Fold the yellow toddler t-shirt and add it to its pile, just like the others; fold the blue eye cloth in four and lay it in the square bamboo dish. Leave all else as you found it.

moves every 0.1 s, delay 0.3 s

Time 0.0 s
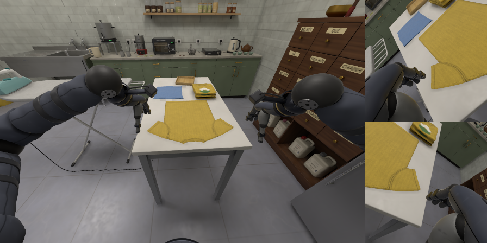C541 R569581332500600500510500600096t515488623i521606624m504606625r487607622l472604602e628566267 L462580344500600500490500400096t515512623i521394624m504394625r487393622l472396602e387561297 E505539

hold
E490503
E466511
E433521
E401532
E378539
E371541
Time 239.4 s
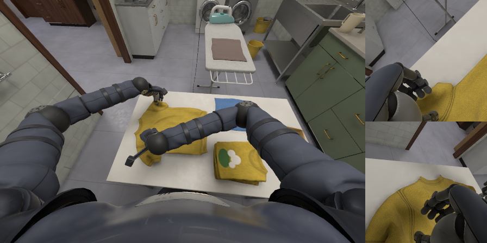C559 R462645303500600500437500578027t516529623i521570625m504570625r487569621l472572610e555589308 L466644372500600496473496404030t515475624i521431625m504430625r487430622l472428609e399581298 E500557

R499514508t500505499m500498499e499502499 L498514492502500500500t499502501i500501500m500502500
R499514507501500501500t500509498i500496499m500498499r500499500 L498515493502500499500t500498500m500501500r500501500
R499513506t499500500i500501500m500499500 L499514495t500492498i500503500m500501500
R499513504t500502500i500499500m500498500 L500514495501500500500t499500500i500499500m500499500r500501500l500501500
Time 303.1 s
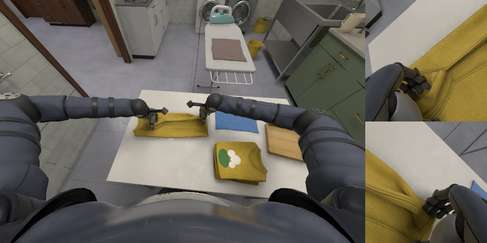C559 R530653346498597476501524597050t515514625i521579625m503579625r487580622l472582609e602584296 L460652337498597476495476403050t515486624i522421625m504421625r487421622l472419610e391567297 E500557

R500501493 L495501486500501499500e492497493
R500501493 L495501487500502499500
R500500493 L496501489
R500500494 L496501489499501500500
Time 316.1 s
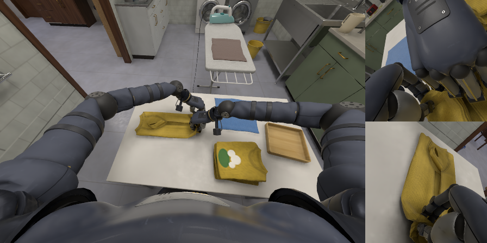C559 R520649329501600500405501531002t516540623i521558625m504557625r487553622l472554609e611573293 L522649353508600500400508504001t516458622i520442626m504442625r487448622l472446609e434581312 E500557

R490486500500499498500l500498500 L490487501499500498500
R489486500500500498500l500499500 L490487501499500498500
R489487500500500498500m500491496r500498500 L489487500500500497500
R489488500500500497500t502527487 L488488500500501497500
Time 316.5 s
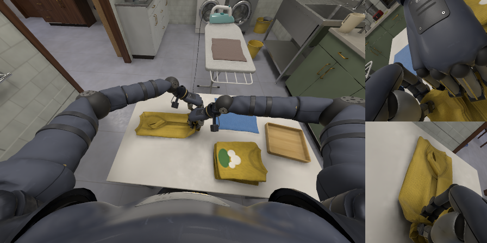C559 R518643329505600499405505530002t516540623i522558626m504557625r487552622l473553609e609570295 L520643353513599499401513504001t516458623i520442626m504443625r487448622l472447609e428579312 E500557

R488488500 L487488500500501497500
R486488500500500498500 L487489501499500497500
R486489501500500498500e487490511 L487489501499500497500
R486490501500500498500l500499500e486490511 L486490501
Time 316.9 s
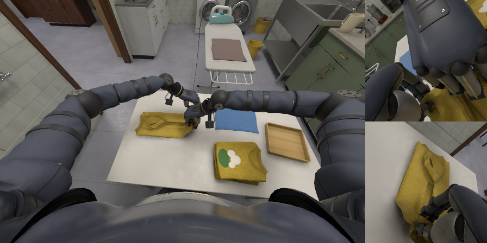C559 R513638329508600499405508530002t517540624i523557626m504557625r487551622l473552609e606568298 L515638353516599499401516504000t516458623i520442626m504443625r487448622l472447609e422578311 E500557

R485490501499500498500e485495510 L485490500500500498500
R484490500499500498500e484495510 L484490500500500497500
R484491500500500498500e483494510 L484492501500500497500
R483492500500499498500e483497509 L484493501500500497500
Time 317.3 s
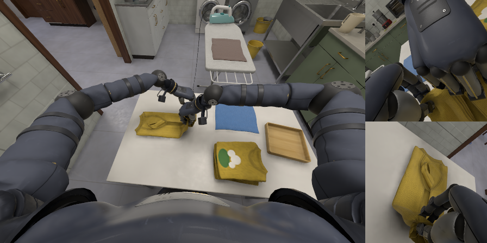C559 R507633329511599499405511530002t517540624i523557626m504556625r487551622l473552609e600564303 L509633353520598498402520504000t516458623i520442626m504443625r487448622l472447609e417577309 E500557

R483493500500499498500e482497509 L483493501499501497500
R483494500500500498500 L483493501499501497500
R483494501500500498500 L482495501500500497500
R482494501500500498500 L482495500500500498500e487498493
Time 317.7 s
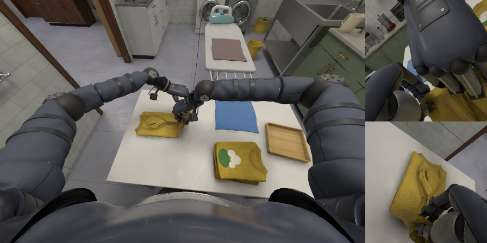C559 R501629329514599499405514529002t517540624i523557626m504556625r487551622l472551609e593562307 L503629354524597498403524504000t516458622i520442626m504443625r487448622l472447609e410577306 E500557

R482496500500500498500 L482496500499500498500e489498494
R482497500500500498500 L482496501500500497500e489500493
R482497500500500498500 L482498501500500497500e489502492
R481498500500500498500 L482498501500500497500
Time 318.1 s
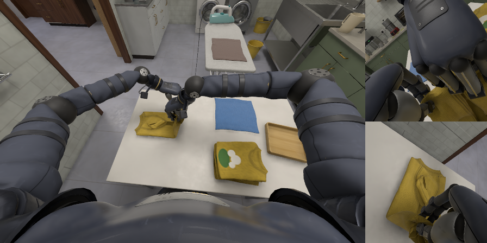C559 R493626330517598498406517529002t517540624i522557626m504556625r487551622l472551609e585561311 L495626354528596497404528504000t516458622i520442626m504443625r487448622l472447609e405577303 E500557

R481499501500500498500 L482500501499500497500
R482499501500500498500 L482500501499501497500
R482500500500500498500 L482501501500501498500
R482501500500500498500 L482502501500500498500
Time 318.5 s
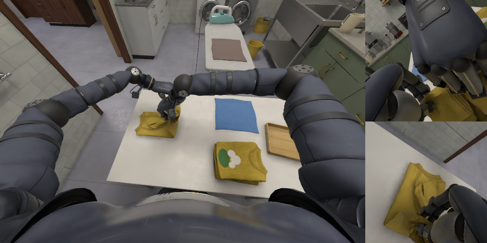C559 R485626330520598498406520529002t517540624i522557626m504556625r487551622l472551609e576560314 L487625355532595497406532504000t516457622i520442626m504443625r487448622l472447609e400578300 E500557

R483502500500500498500 L483503500500500497500
R483503500500499498500 L483503501500500497500
R483504500500499498500 L483504501499500498500
R483505501500500498500 L484505501499500498500
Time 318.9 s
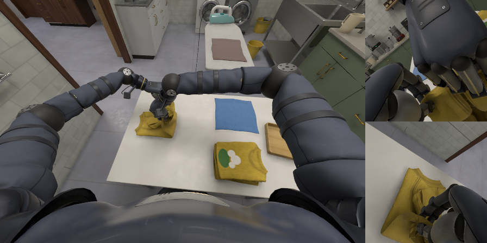C559 R478626330523597498407523529002t517540624i522557626m504556625r487551622l472551609e567560315 L480626355536593496407536505000t516457622i520441626m504443625r487448622l472447609e397579297 E500557

R484506501500500498500 L484505501500500497500e495501496
R485506500500500498500 L484506500500500497500
R486506500500500498500 L485506500500500497500
R486507500500500498500e481508498 L486508500500500497500
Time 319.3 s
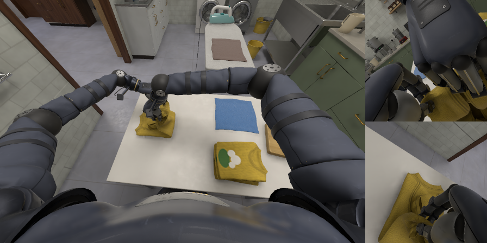C559 R470627331527596498408526528002t517540624i522557626m504556625r487551622l472551609e558561316 L473627355540592496408540505000t516457622i520441626m504443625r487448622l472447609e394581294 E500557

R486508500500500498500e483516496 L487509501500500498500
R487509500500500498500e484520495 L487510501499501498500
R488510500e485519495 L488509501500501497500
R489510500500500498500e484518494 L489510500500500497500r500501500
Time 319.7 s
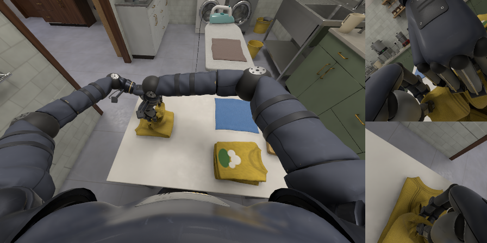C559 R464630331530595497409529528002t517540624i522557626m504556625r487551622l472551609e550563315 L466630356544590496410544505000t516457622i520441626m504443625r487448622l472447609e393582292 E500557

R490510500e486519493 L490511500500500498500
R490511500500500498500 L491512501500500498500
R491512500500499498500 L492512501500500497500
R492512500500499498500 L492512500499500497500t502477489
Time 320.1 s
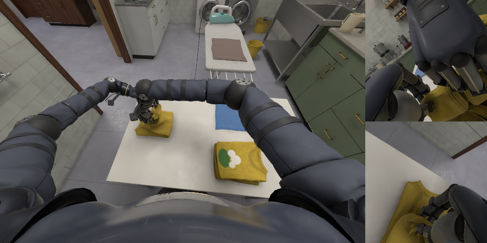C559 R459634331533595497409532528002t517540624i522557626m504556625r487551622l472551609e543571313 L461634356548588495412548505000t516457622i520441626m504443625r487449622l472447609e393585291 E500557

R493513500500500498500 L493513500499500497500
R494513500500500498500 L494513500500500498500
R495513500500500498500 L495513500500500498500
R496513500500500498500 L496513501500500498500
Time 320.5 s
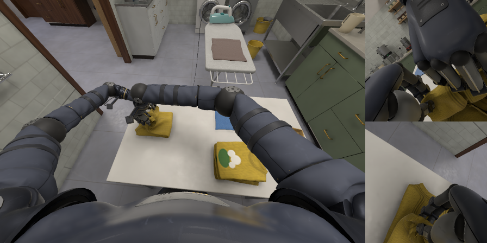C559 R455639331535593496410535527002t517540624i522557626m504556625r487551622l472551609e537576311 L457639356551586495414551505000t516457622i520441626m504443625r487449622l472447609e395588291 E500557

R497514500500500498500e491510493 L497514500500501497500
R498514500500500498500e493513492 L498515500500500497500
R499513499 L499513500500500498500
R499507500500500499500 L500507500m501509496
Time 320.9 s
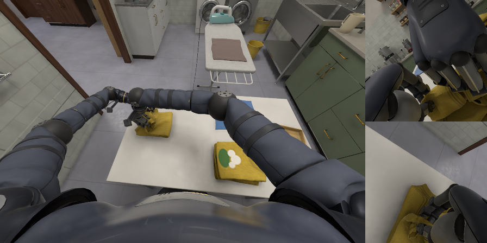C559 R453645331538592496411538527002t517540624i522557626m504556625r487551622l472551609e532578308 L455645357554584494416554505000t516457622i520441626m504442625r487449622l472447609e398591292 E500557

L500502500
L500500500500500500500
hold
R501500500
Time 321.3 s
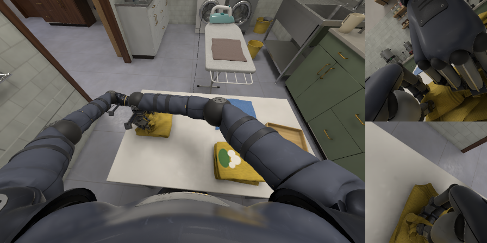C559 R452650331540591496412540527002t517540624i522557626m504556625r487551622l472551609e529582306 L455650356557582494418557505000t516457622i520441626m504442625r487449622l472447609e403594293 E500557

R501499500 L501499500
R502497499 L502496500
R502494499 L503494500500500501500
R503492499 L504492500
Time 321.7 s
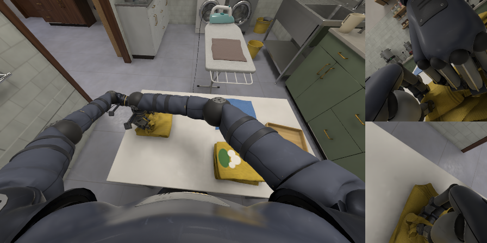C559 R452650332541591496412540527002t517540624i522557626m504556625r487551622l472551609e529582306 L455650356557582494418557505000t516457622i520441626m504442625r487449622l472447609e403594293 E500557

R505492500 L505492500500500501500
R506494500 L504494500501500502500
R505497500 L504496500
R504499499500500499500 L504499500500500500500
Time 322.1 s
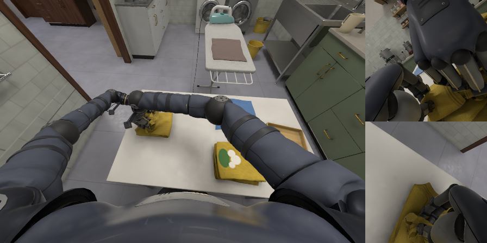C559 R453647331540591496412540527002t517540624i522557626m504556625r487551622l472551609e531581307 L456647356556583494418556505000t516457622i520441626m504442625r487449622l472447609e401593293 E500557

R503502499500500498500 L504502500
R503505500500500498500 L504505499500500498500
R503507500499500498500 L503507499
R502508499 L502508500500500498500
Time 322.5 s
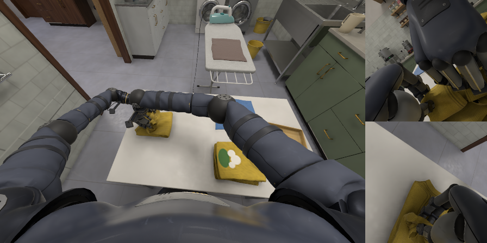C559 R455646331541591496413541527002t517540624i522557626m504556625r487551622l472551609e533581308 L458646357555583494417555505000t516457622i520441626m504442625r487449622l472447609e400593292 E500557

R501507499500500499500 L501506500
L501504500
hold
hold
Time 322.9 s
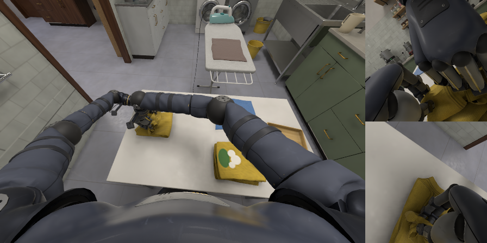C559 R456649331543590495414543526002t517540624i522557626m504556625r487551622l472551609e532582307 L459649356557582494418557505000t516457622i520441626m504442625r487449622l472447609e402594293 E500557

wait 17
R501500499t502527487 L501499500t502478489
R502499499t501518493i498489496m500495498r500502499l500503500 L502499500t501487494i500513495m500506497r500497500l500498500
R503499499t499503498i498497498m500500499r500506499l500505500 L502498500t499500500i500505498m500501499r500493500l500494500
R503498499t498495500i499502499m500503500r500507499l500508500 L503498499t499509502i500499499m500497500r500490500l500492500
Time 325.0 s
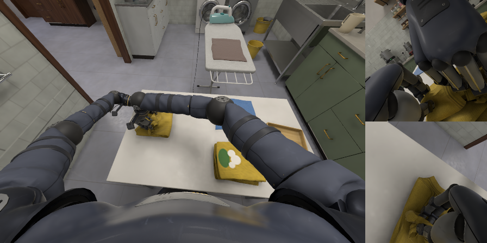C559 R456650331544590495414543527002t517540624i522557626m504556625r487551622l472551609e532582307 L459650356557582494418557505000t516457622i520441626m504442625r487449622l472447609e403595293 E500557

R503499499t499492501i500505500m500505500r500509500l500509500 L503498499t498511502i500497500m500496500r500492500l500493500
R503499500t499493501i500505500m500505500r500506500 Lt499510501i500496500l500495500
R503499500t500493500i500505500m500505500r500505500l500506500 L502499500t499507500i500495500m500496500r500496500l500495500
R502498499t500497500r500503500l500505500 L502498500t500503500
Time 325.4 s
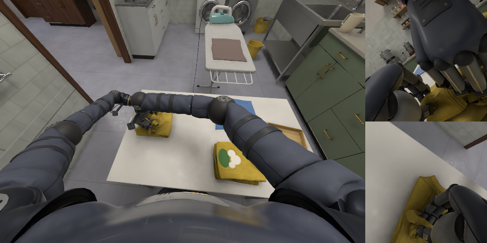C559 R457649331544590496414543526007t515536624i521558625m504558625r487557621l473558609e533582307 L460649356557582494418557505006t516462624i521442625m504441625r487441622l472440609e403595293 E500557

R502498499t500497500i500503500m500504500r500504500l500505500 L503498500t500503500i500496500m500496500r500496500l500495500
R502499499t500497500i500504500m500504500r500505500l500505500 L502498500t500504500i500496500m500496500r500495500l500495500
R503499499t500497500i500504500m500504500l500504500 L503498500t500504500i500496500m500496500
R503499499t500497500i500503500m500503500r500503500l500503500 L503498500t500503500i500497500m500497500r500497500l500497500
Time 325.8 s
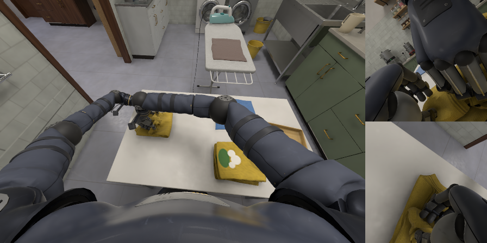C559 R458649330544590496414543527020t515529624i521564625m504564625r487564621l472566609e534582308 L461648356557582494418557505019t515471624i521436625m504436625r487436622l472434609e402595292 E500557

R502498500500500502500 L502498499500500503500r500498500
R501497500500500504500t500498500i500502500m500502500r500502500l500502500 L501497499500500505500t500502500i500498500m500498500r500498500l500498500
R501496500501500506500t500498500 L501496499501500507500
R501496500501500507500t500497500i500502500m500502500r500502500l500502500 L501496499501500509500t500503500i500498500m500498500r500498500l500498500
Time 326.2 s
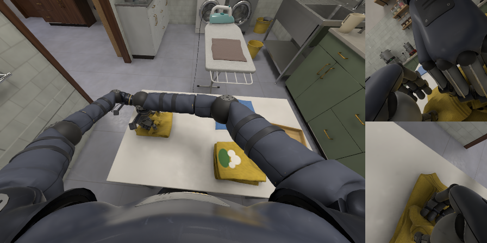C559 R459648330543590496414543527028t515526624i521568625m504568625r487569621l472571609e536582308 L462647356557582494418557505028t515474624i521432625m504431625r487431622l472429609e402595292 E500557

R502495500501500508500 L501495499501500511500r500498500
R502495500501500510500t500497500i500502500m500502500r500503500l500503500 L501494499501501512500t500503500i500497500m500497500r500497500l500497500
R502495501501500511500i500502500m500502500l500502500 L501494500502501513500
R503495501500500511500t500497500i500503500m500503500r500503500l500503500 L502494500502500513500t500503500i500497500m500497500r500497500l500497500
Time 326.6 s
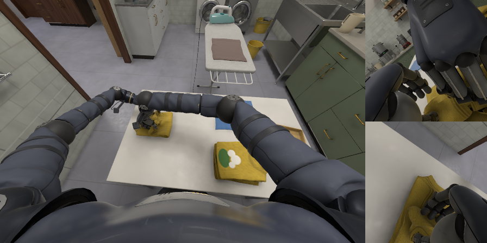C559 R459647330535594497410535527032t515523624i521570625m504571625r487571621l472573609e541583309 L462646356547588495412547506032t515477624i521429625m504429625r487429622l472427609e399592292 E500557

R503495501501500511500 L503495499502500514500
R502496501501500511500t500497500i500503500m500503500r500502500l500503500 L503495499502501515500t501503500i500498500m500498500r500497500l500497500
R503497500501499511500 L503495500501501515500
R504497501501498511500t501498500i500502500m500502500r500502500l500502500 L504496500501500515500t500503500i500498500m500498500r500498500l501498500
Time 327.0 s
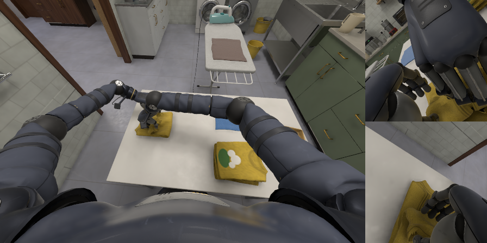C559 R460645331520598498406519527038t514520624i521573625m504573625r487574621l472576609e550585309 L461644356529596497404529507038t514480624i521426625m504426625r487426622l472424609e396586293 E500557

R505498501501497511500 L506497499501500514500i500498500
R505498500501497511500t500498500i500502500m500502500r500503500l500502500 L507496498502501514500t500502500i500498500m500498500r500498500l500498500
R505499499501497511500t500498500e520506495 L508497498501501513500
R506499500501497510500t500498500i500502500m500502500l500502500 L508497499501501512500t500502500i500498500m500498500r500498500l500498500
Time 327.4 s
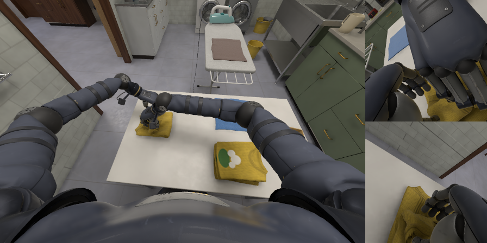C559 R460643331503600500403503526043t515518624i521576625m504576625r487576621l472579609e559589308 L462643356506600499401506509044t515483624i521424625m504424625r487423622l473421609e395580296 E500557

R506500500501497508500 L507498499501501511500
R506500500500498507500t500498500i500502500m500501500r500501500l500502500 L506499499501500510500m500498500l500499500e509489510
R504499499500498506500l500501500 L504499499501500508500i500499500
R504500499501499505500 L504499499501500506500
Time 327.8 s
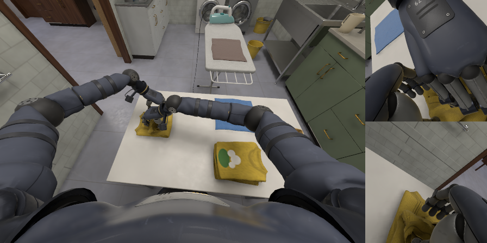C559 R462643331488599502403488521047t515516624i521578625m504578625r487579621l472581609e567592306 L465642355487599501401487510048t515485624i521422625m504422626r487421622l472419609e398575300 E500557

R502500500 L503500499500500504500
R501500501500500501500
L500499500
hold
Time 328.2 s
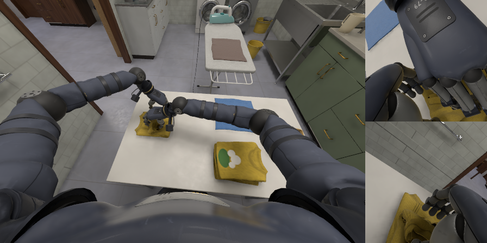C559 R464643331480598503404480519050t515514624i521579625m504579625r487579621l472582609e572594303 L466641355476597503403476510050t515485624i521421625m504420626r487421622l472419609e402571303 E500557

hold
hold
R500501500 L501502500
R500503500 L501503501
R501504500 L501504501
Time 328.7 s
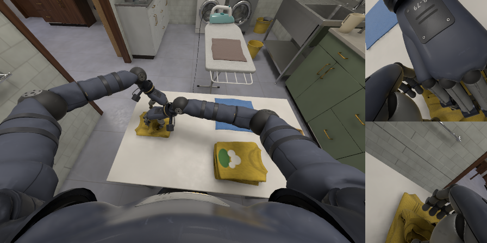C559 R464643331479598502404479519050t515514624i521579625m504579625r487579621l472582609e573595303 L466641355476597502403476510050t515485624i521421625m504420626r487421622l472419609e402571304 E500557

R501505500 L500505500
R501505501 L501506500
R500505501 L501506500
R500505500 L500506500
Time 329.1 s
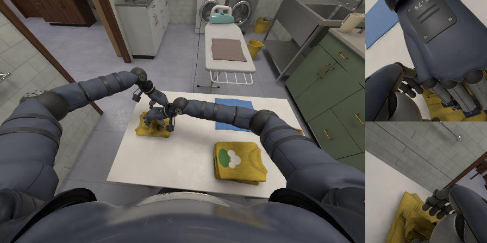C559 R464644331479598502404479519050t515514624i521579625m504579625r487579621l472582609e573595303 L466642355476597502403476510050t515485624i521421625m504420626r487421622l472419609e403572304 E500557

R501506500 L500506500
R501506500 L500506500
R501507500 L500506500
R500506500 L500506500
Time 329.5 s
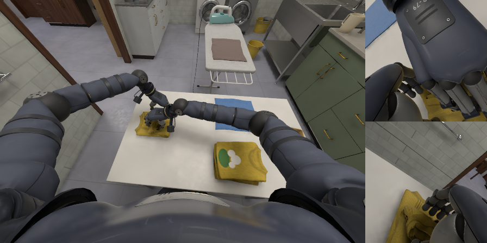C559 R464646332479598502404479519050t515514624i521579625m504579625r487579621l472582609e572596302 L467645355476597502403476510050t515485624i521421625m504420626r487421622l472419609e403573304 E500557

R498506500 L499507500
R496506500 L496507500
R494506501 L494506501
R492504501 L492503501
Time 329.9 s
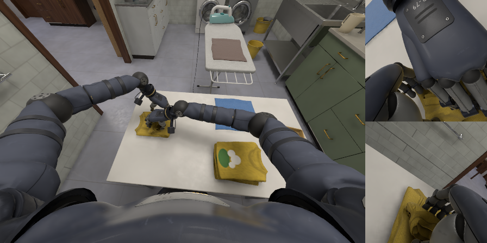C559 R464649332480598502404479519050t515514624i521579625m504579625r487579621l472582609e572597302 L467648355476597502403476510050t515485624i521421625m504420626r487421622l472419609e404575304 E500557

R490502500 L490501501
R490500501 L489500501
R489499501 L489500501
R488499501 L489500501
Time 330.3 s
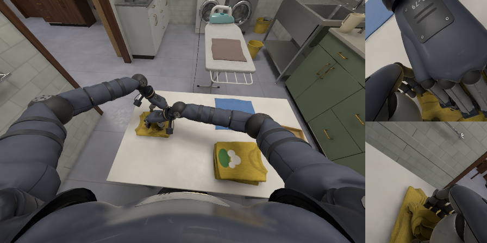C559 R462651332479598502404479519050t515514624i521579625m504579625r487579621l472582609e569598302 L464650356476597502403476510050t515485624i521421625m504420626r487421622l472419609e404576303 E500557

R488499501 L488500501
R488499501 L488499501
R489499501 L488499500e494497497
R488499501 L489499500e495496498
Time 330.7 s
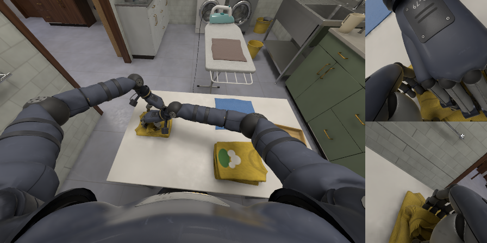C559 R457651332480598502404480519050t515514624i521579625m504579625r487579621l472582609e565598302 L460650356476597502403476510050t515485624i521421625m504420626r487421622l472419609e401576302 E500557

R489499501 L489499501e495498497
R489498501 L489499502e495498497
R490499501 L489499501
R490498501 L490498501
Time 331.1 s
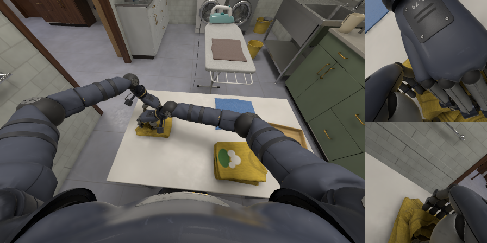C559 R452651333480598502404480519050t515514624i521579625m504579625r487579621l472582609e559598303 L455650356476597502403476510050t515485624i521421625m504420626r487421622l472419609e399575300 E500557

R491498501 L491498501
R491498501 L491498501
R492498500 L492498500
R493499501 L493498500
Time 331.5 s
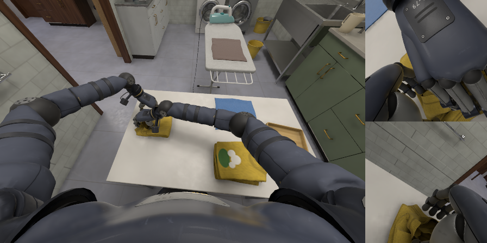C559 R447650333480598502404480519050t515514624i521579625m504579625r487579621l472582609e555598303 L450649357476597502403476510050t515485624i521421625m504420626r487421622l472419609e397574299 E500557

R493498500 L494499501
R494499500 L494499501
R496499501 L495499500
hold
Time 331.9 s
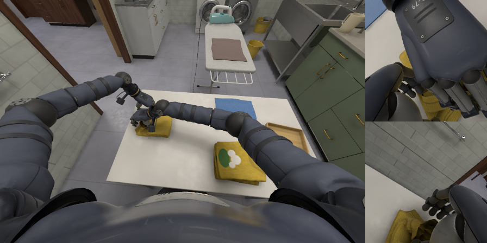C559 R444649334480598502404479519050t515514624i521579625m504579625r487579621l472582609e551597303 L446648357476597502403476510050t515485624i521421625m504420626r487421622l472419609e395574298 E500557

R499499500
hold
hold
hold
